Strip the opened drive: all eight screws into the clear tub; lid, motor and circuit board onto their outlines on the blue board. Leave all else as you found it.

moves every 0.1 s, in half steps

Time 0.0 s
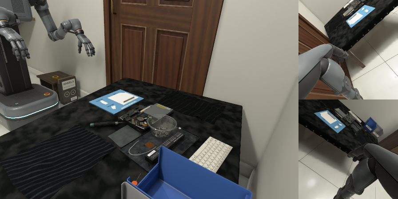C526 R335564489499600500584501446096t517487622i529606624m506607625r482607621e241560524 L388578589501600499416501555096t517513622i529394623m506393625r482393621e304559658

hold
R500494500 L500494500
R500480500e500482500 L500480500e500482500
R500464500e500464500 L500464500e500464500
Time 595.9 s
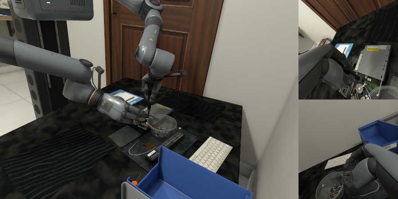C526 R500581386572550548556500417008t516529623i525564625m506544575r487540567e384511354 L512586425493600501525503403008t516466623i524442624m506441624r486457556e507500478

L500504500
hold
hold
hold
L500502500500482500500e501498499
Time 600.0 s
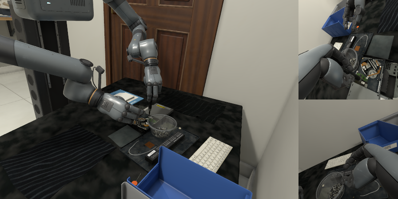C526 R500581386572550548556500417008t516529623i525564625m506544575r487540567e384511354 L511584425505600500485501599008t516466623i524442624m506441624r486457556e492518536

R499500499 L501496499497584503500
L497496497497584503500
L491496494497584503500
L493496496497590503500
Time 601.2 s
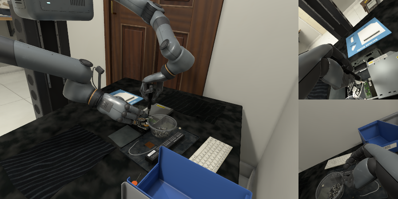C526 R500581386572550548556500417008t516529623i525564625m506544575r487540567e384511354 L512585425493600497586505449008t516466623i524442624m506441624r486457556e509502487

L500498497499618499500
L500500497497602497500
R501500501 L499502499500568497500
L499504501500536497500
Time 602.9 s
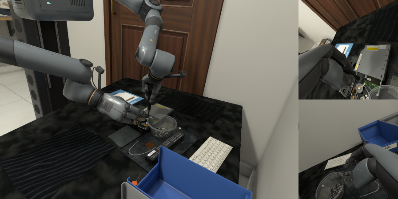C526 R500581386572550548556500417008t516529623i525564625m506544575r487540567e384511354 L512586425493600501525503403008t516466623i524442624m506441624r486457556e507500477

hold
L500502500
L500504500
hold
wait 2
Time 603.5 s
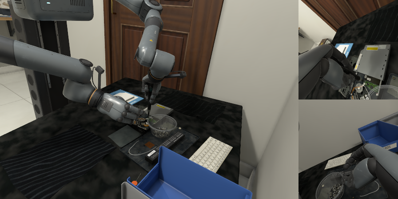C526 R500581386572550548556500417008t516529623i525564625m506544575r487540567e384511354 L512586425493600501525503403008t516466623i524443624m506441624r486457556e507500477

L499504501500480500500e501498501
L500504503500456500500t507463481i499517492
L499502504500426500500
L499502504500400500500
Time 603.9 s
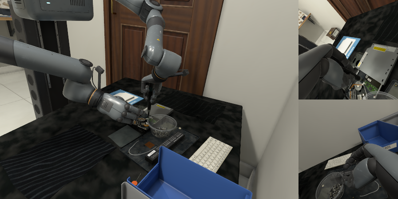C526 R500581386572550548556500417008t516529623i525564625m506544575r487540567e384511354 L512586425494600499554503416008t517466623i524442624m506441624r486457556e508501480

L499502504500388500500e515508565
L497502506500384500500
L496502504500384500500
L496502501499384501500e507504610
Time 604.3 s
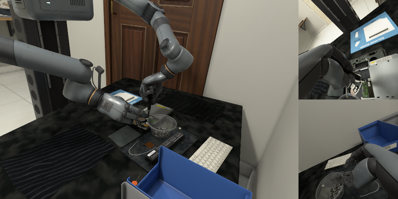C526 R500581386572550548556500417008t516529623i525564625m506544575r487540567e384511354 L511586426497600495599502485008t517466623i525442624m506441624r486457556e511503497

L494502500499384501500
L494502500500386500500t505464482
L493500499500394500500
L493502496499402499500
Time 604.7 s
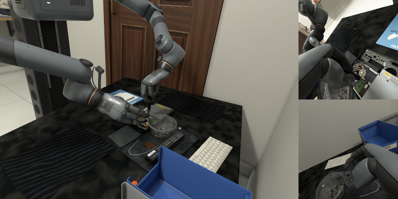C526 R500581386572550548556500417008t516529623i525564625m506544575r487540567e384511354 L510586425502600495577502564007t517466623i525442624m506441624r486457556e510502519

L494502494499412499500
L497500497497418500500
L500500500497422500500
L503500500497424500500
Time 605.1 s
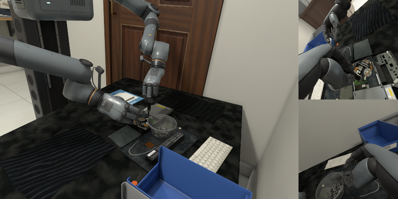C526 R500581386572550548556500417008t516529623i525564625m506544575r487540567e384511354 L510586425505600497525502597007t517466623i525442624m506441624r486457556e505504531

L506500500499422499500
L503502500500408497500e398612521
L500502500499396496500
L499502499499386496500
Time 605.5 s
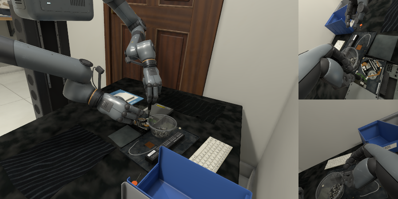C526 R500581386572550548556500417008t516529623i525564625m506544575r487540567e384511354 L510585424506600500460502592007t517466623i525442624m506441624r486457556e485525535

L499502496500384497500
R500502500 L500502494500384497500e410572409
L501502496501384496500
L500502497503384497500e442534382
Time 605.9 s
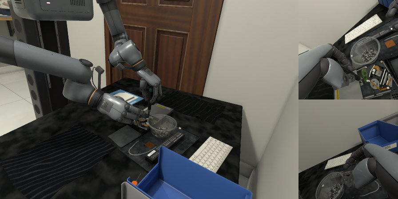C526 R500581386572550548556500417008t516529623i525564625m506544575r487540567e384511354 L511585423504600505404503529007t517466623i525442624m506441624r486457556e465541517

L499502499501384499500e475514383
L501496499501410499500
L503490500501444499500
L501490501503512500500
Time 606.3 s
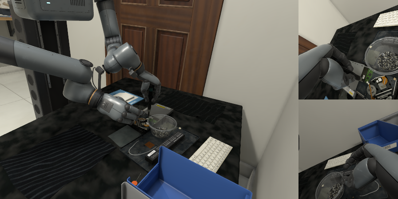C526 R500581386572550548556500417008t516529623i525564625m506544575r487540567e384511354 L511585423500600506405502468007t517466623i525442624m506441624r486457556e460543498

L496494501501578501500
L496498504500610503500t504464482m500519490
R501500504 L499498504500618506500
R501500501 L500500503500618506500e565454611
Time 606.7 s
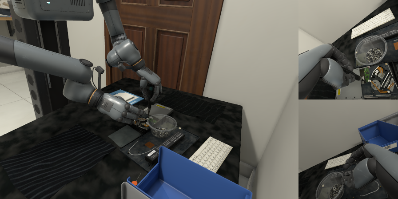C526 R500581387572550548556500417008t516529623i525564625m506544575r487540567e384511354 L511584424503600507406501533007t517466623i525442624m506441624r486457556e468540518

R500500497 L499498499497618506500
L500498503494618506500e591416581
L503496506494616506500
L506496506496604504500
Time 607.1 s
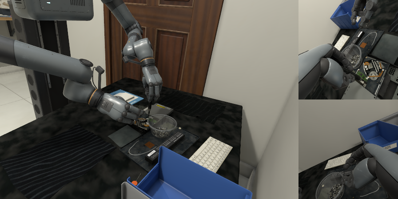C526 R500581386572550548556500417008t516529623i525564625m506544575r487540567e384511354 L511584424505600502465500594007t517466623i525442624m506441624r486457556e487523535

L507496501496590504500
L504496499496584504500
L497496497496584504500
L490496493497586503500
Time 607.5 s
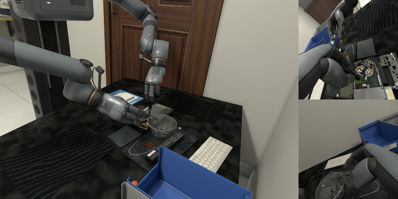C526 R500581386572550548556500417008t516529623i525564625m506544575r487540567e384511354 L511584425504600498523501597008t517466623i525442624m506441624r486457556e505504530

L493496496497588503500
L497496500497592506500
L501498504497600506500
L504500504497606506500
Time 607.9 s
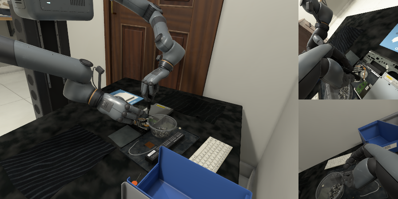C526 R500581386572550548556500417008t516529623i525564625m506544575r487540567e384511354 L510585425500600495584503554007t517466623i525442624m506441624r486457556e510503516

L506500503496614504500
L506498500497618503500
L504498499497618503500e498484383
L503498497499618501500
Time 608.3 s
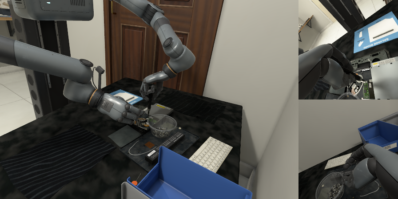C526 R500581386572550548556500417008t516529623i525564625m506544575r487540567e384511354 L512585426493600495596505471007t517466623i525442624m506441624r486457556e510503492

L503498497499616499500e486484411
L500498497499618499500
R499500501 L500500497499604499500
R500500503 L497502500499572499500
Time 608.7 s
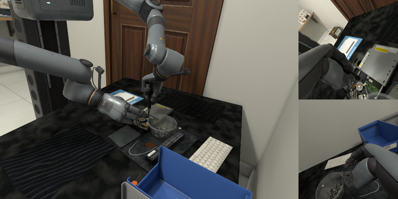C526 R500581386572550548556500417008t516529623i525564625m506544575r487540567e384511354 L512585425492600501542504409007t517466623i525442624m506441624r486457556e507500478

L499504501500540497500
L501504501500516497500
L500502500
R499500499 L499500499
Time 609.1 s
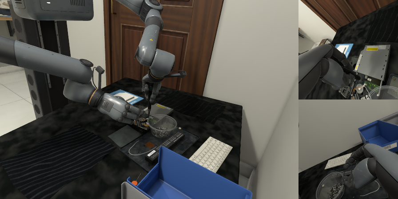C526 R500581386572550548556500417008t516529623i525564625m506544575r487540567e384511354 L512586425493600501525503403007t517466623i525442624m506441624r486457556e507500478

L499500499
Lt503464482m500519489
L500500500
hold
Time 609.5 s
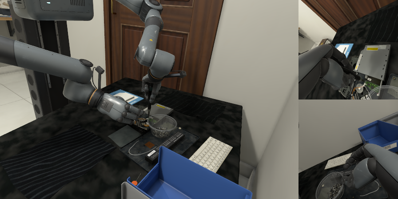C526 R500581386572550548556500417008t516529623i525564625m506544575r487540567e384511354 L512586425493600502525503403008t516465623i525442624m506441624r486457556e507500478

hold
L500502500501480501500
L501504501500456503500e501502501
L500504503499426501500
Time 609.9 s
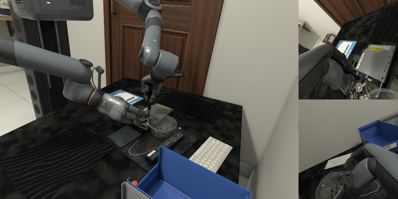C526 R500581386572550548556500417008t516529623i525564625m506544575r487540567e384511354 L512586425492600501540504408008t515465623i524442624m506440624r486457556e507500478

L499502504500400500500
L500502506500388500500
L499502504500386500500e516510586
L496502504500384500500
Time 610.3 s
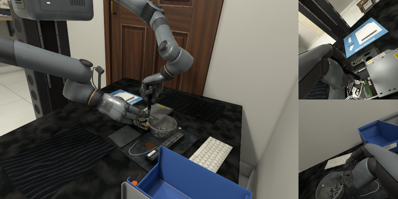C526 R500581386572550548556500417008t516529623i525564625m506544575r487540567e384511354 L512586426495600495594503465008t515465623i524442624m506440624r486457556e510503491

L494502503500384500500e508502612
L494502503500384500500t506465483i499517493m500521489
L493502499499386499500
L491500497499398499500
